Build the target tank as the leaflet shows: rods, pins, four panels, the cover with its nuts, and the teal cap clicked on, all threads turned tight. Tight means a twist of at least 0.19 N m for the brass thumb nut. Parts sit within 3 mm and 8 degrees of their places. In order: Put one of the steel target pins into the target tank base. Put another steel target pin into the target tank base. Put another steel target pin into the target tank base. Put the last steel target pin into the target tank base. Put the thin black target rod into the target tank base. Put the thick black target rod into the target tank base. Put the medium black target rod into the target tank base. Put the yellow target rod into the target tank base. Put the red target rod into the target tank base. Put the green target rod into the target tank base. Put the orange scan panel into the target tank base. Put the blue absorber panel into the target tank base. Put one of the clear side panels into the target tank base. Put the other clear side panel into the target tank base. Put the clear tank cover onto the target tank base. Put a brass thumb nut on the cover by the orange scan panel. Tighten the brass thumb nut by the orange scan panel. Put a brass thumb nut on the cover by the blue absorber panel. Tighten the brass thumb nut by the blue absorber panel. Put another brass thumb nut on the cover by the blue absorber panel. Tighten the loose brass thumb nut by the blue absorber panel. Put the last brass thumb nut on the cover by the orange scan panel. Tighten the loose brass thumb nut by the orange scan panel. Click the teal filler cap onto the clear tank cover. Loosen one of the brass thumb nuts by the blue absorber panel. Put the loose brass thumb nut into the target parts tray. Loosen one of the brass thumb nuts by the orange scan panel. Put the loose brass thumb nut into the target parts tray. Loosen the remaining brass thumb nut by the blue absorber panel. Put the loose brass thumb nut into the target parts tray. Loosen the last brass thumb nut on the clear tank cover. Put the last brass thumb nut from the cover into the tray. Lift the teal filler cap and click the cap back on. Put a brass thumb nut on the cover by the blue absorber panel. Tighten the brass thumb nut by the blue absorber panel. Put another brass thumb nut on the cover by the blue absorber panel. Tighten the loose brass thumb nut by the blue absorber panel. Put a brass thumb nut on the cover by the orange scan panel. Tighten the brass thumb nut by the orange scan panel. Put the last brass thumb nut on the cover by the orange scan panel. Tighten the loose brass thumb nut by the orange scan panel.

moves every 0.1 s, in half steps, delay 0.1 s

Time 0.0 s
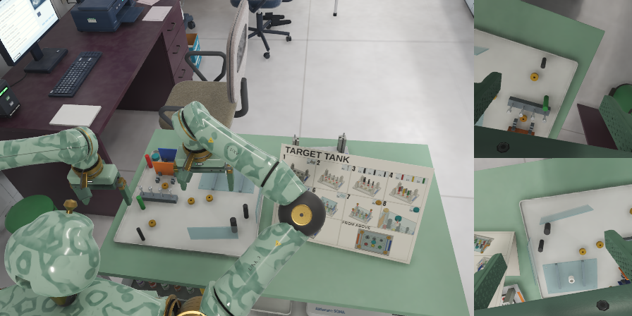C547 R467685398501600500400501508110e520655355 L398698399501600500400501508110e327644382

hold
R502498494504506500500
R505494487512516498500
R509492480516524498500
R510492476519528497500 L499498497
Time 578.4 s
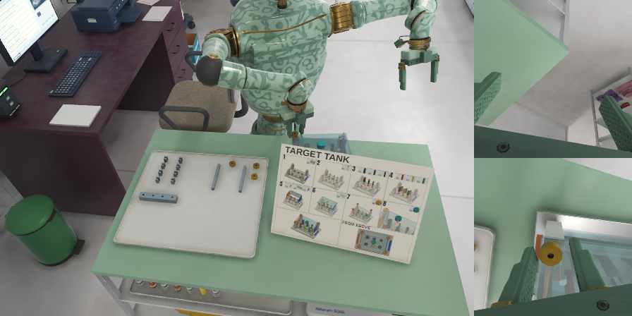C547 R534740497498600500596501528036e468658489 L644710520511592462596500528110e664675607

R500500500500520500500
hold
R499498502
R499498502500500500464
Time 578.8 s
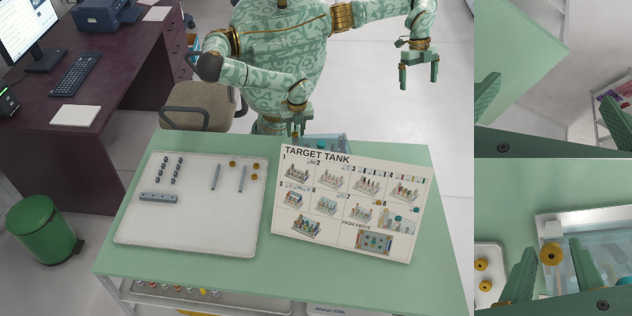C547 R534740497498600500600502509036e468656489 L644710520511592463596500528110e664675607

hold
hold
hold
R504500502501496498500
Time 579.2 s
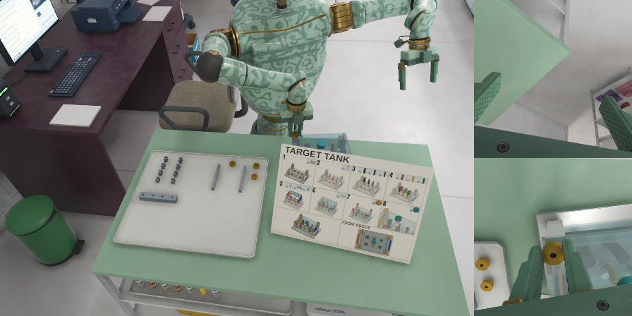C547 R533740497498600500600502509022e468656490 L643710520511592463596500528110e663675607

R502498501501476498500
R502498501501454498500
R500498500499446497500
R501498498499440497500
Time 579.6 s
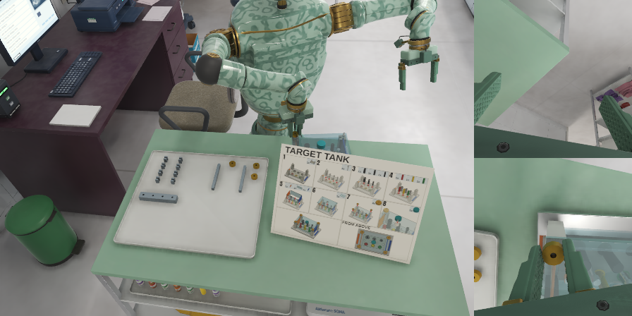C547 R533740497498600500595502530022e467657489 L644710520511592463596500528110e664675607

R501498498500420500500
R501498498500400500500
R503498499501390498500
R503498499501388498500
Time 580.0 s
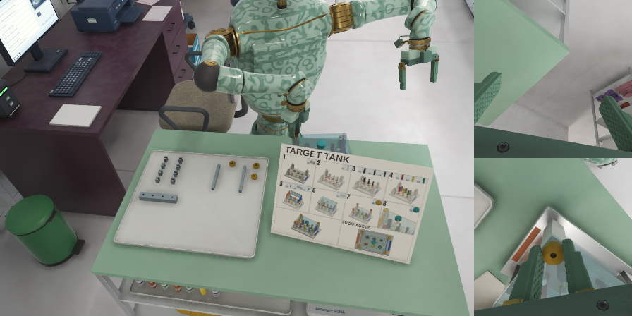C547 R533740497498600500558501581022e465663488 L644710520511592462596500528110e664675607

R502498501501390498500
R502498501501388498500
R504498502501386498500e493544495
R504498502501388498500
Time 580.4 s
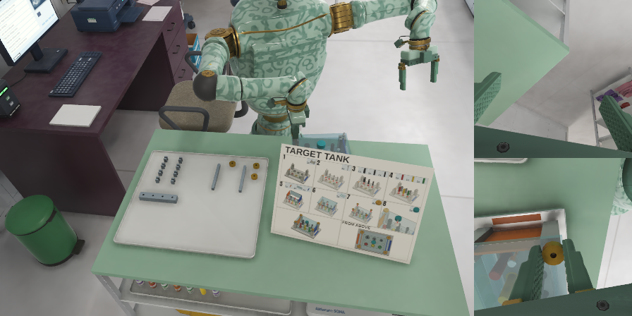C547 R533740497498600500479500598022e464670486 L644710520511592463596500528110e664675607

R503498503501388498500
R503498503501388498500
R502498505501386498500
R502498505501388498500
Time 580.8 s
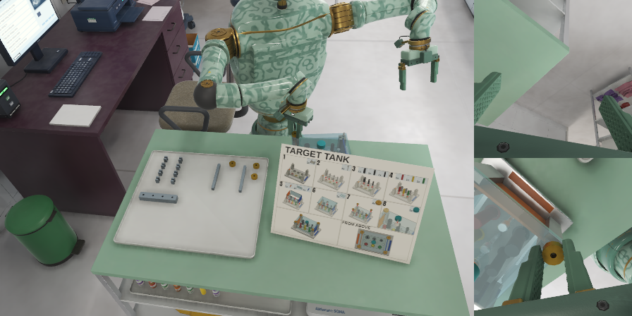C547 R533740496498600500414498551022e463679486 L644710520511592463596500528110e664675607

R500498504503388499500
R499498506503388499500e499544502
R499498506501388498500
R499498506501388498500
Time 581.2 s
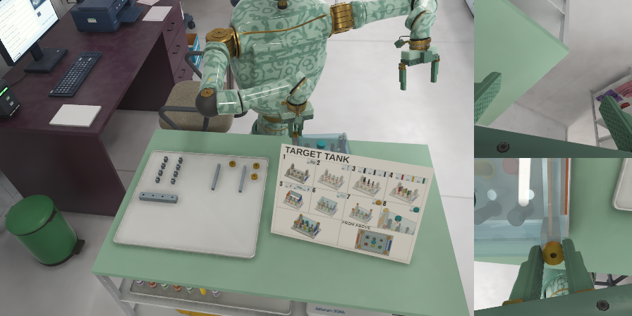C547 R534740497498600500404498471022e463687486 L644710520510592463596500528110e664675607

R498498506503386499500
R498498506502388501500
R496498505500398500500e503538508
R496498505501410498500
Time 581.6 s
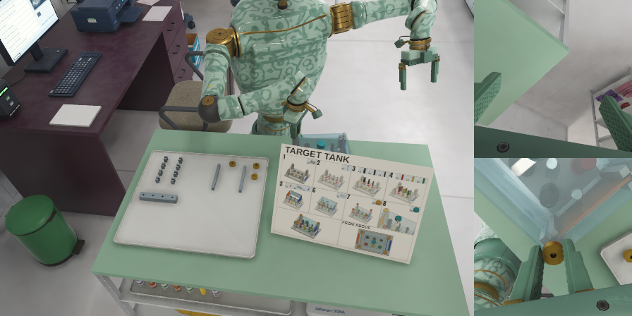C547 R534740497498600499456499410022e464694487 L644710520510592463596501528110e664675607

R497498503502422501500
R497498503502440501500
R497498503500466500500
R495496502
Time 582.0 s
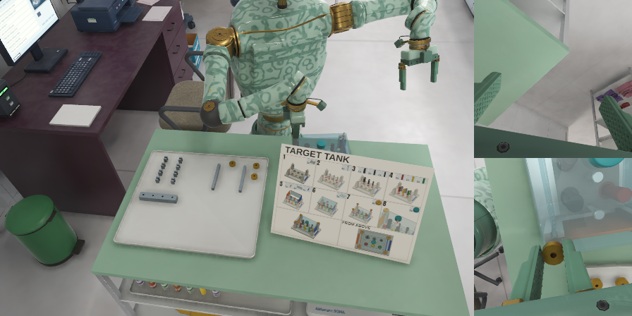C547 R534740497499600500506500400022e464700488 L644710520510592462596500528110e663675607

hold
hold
hold
R497484501
R495470502501502503500
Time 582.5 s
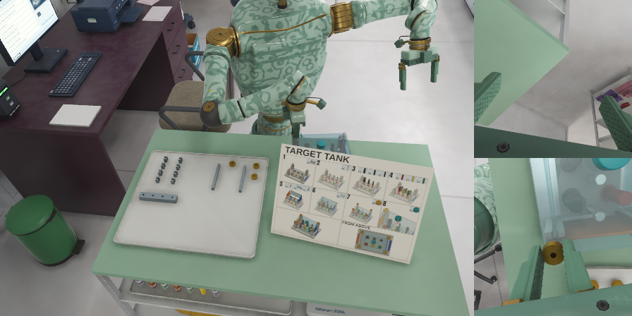C547 R534739497499600500508500400022e464701488 L644710520510592463596500528110e664675607

R486462498499508502500
R475464492500516500500
R455478483500522500500
R434492476500526500500
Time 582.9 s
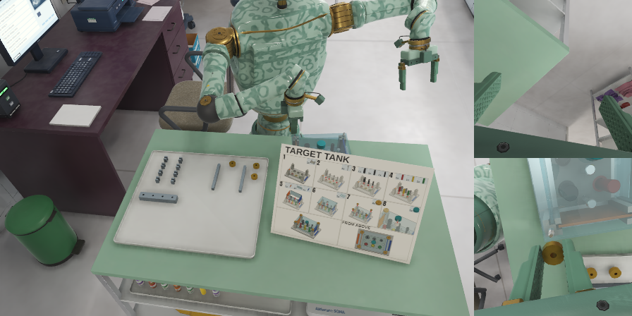C547 R531732496499600500502500400022e462693487 L644710520510592462596500528110e663675607

R417498471500532500500e414500518
R408500467502536501500
R404500466502538501500
R402498465500538500500
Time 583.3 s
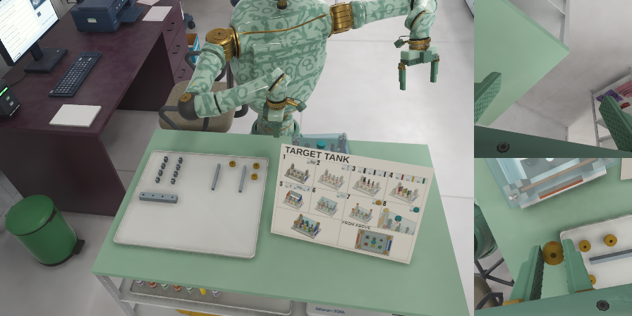C547 R514731490499600500479500402022e444692491 L644710520510592463596500528110e664675607

R404500466500538500500
R404500466500536500500
R403500463499536502500
R405502464499538502500
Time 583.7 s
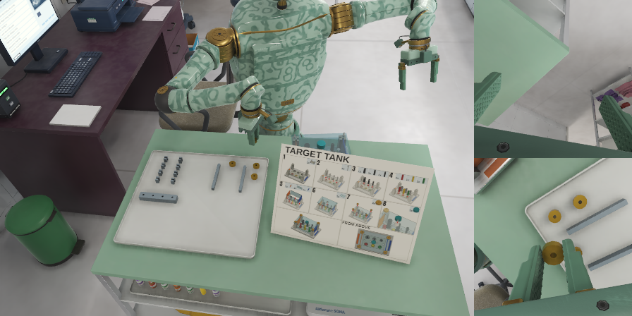C547 R494732482500600501452501412022e425691500 L644710520510592462596501528110e664675607

R412520467500538500500
R423542472500536500500
R450568481500536500500
R478586491497536501500
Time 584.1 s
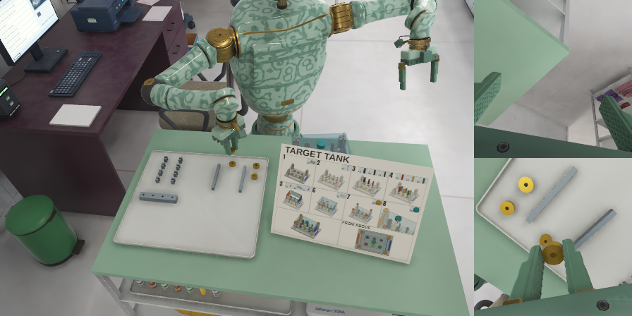C547 R475736475500600501430501429022e413691511 L644710520510592462596500528110e664675607

R493594495497532501500
R500588500498526499500
R502566501
R504542502498504499500
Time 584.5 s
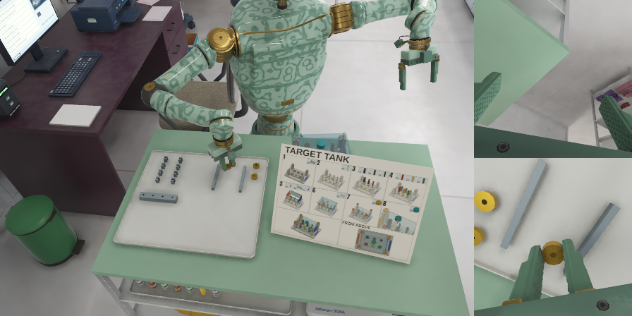C547 R471755474500600501415500447022e411697514 L644710520510592463596500528110e664675607

R504520502
hold
hold
hold
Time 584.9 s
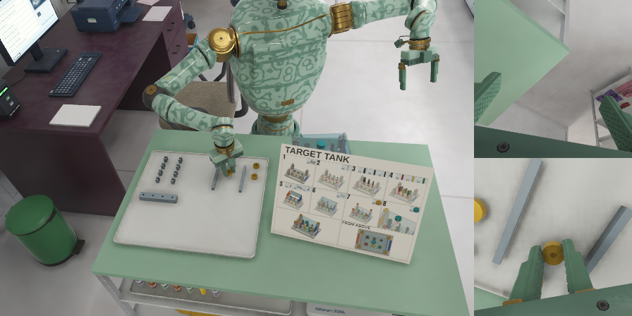C547 R472761474500600500414500449022e412699515 L644710520511592462596500528110e664675607

R503508499
R503514499
R501514498
R500510500
hold
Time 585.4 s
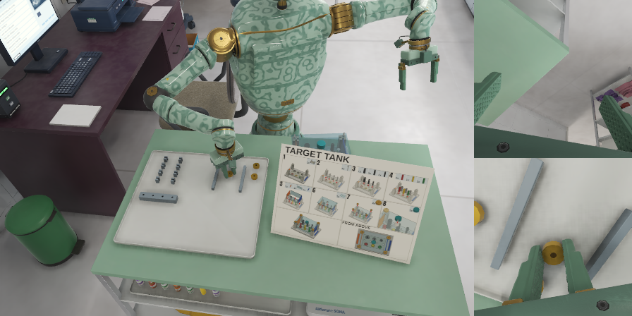C547 R472764474500600500414500449022e412701514 L644710520511592463596500528110e664675607

R500502500500500500516
hold
hold
hold
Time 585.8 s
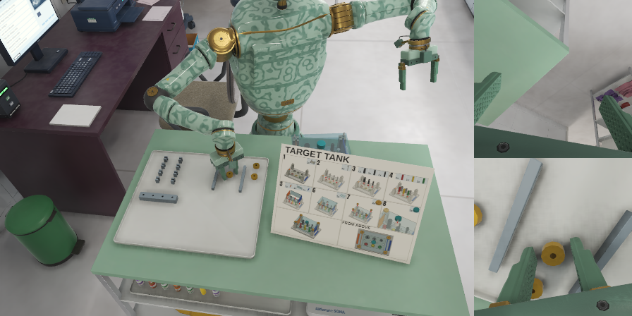C547 R472764474500600500414500449038e412701514 L644710520511592463596500528110e664675607

R501496503
R501484503
R499466502500502500508
R497446501500512500500
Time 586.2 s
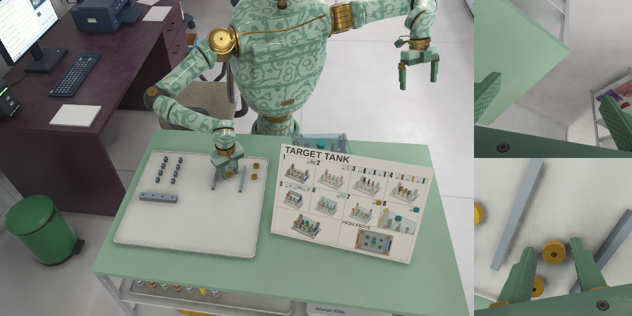C547 R472763474500600500414500449038e412700514 L644710520511592463596500528110e664675607

R499432502500524500500
R500424500503532499500
R502426501503536499500
R506426502502538501500
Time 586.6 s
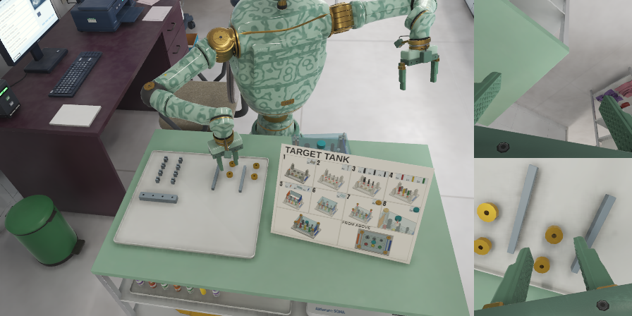C547 R472749474500600500407500463046e411695514 L644710520511592462596500528110e664675607

R514430504502538501500
R535442504502538501500
R554460506502538501500
R567478507502536501500
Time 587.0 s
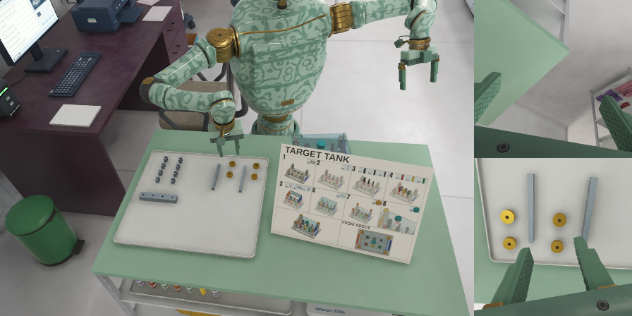C547 R476735474500600500400500491046e414689510 L643710520511592462596500528110e664675607

R572492509501536498500
R575498508501538498500
R575498508501538498500
R575498508500538500500
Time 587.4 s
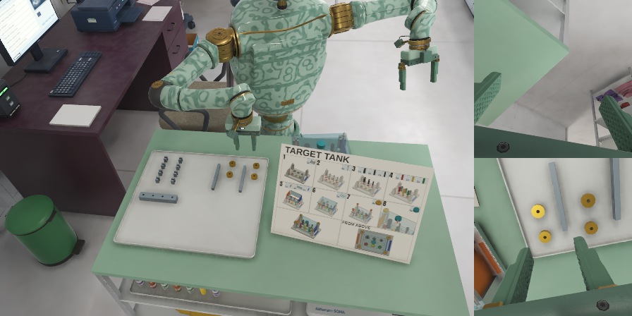C547 R491732476500600500402500519046e424687501 L644710520511592463596500528110e664675607

R575498508500538500500
R575498508501538498500
R575500508501536498500
R575500508501536498500
